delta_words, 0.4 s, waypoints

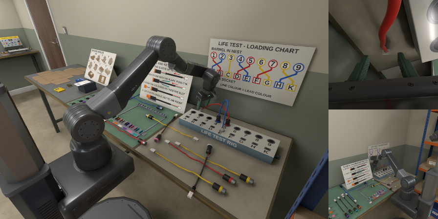R 238 558 986, -10 96 24, -87 3 -49, 57. Base. Camera 605, -1 51 86, 100 2 0

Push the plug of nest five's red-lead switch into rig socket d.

R down 20 tipaway 0 close 17 B500500500
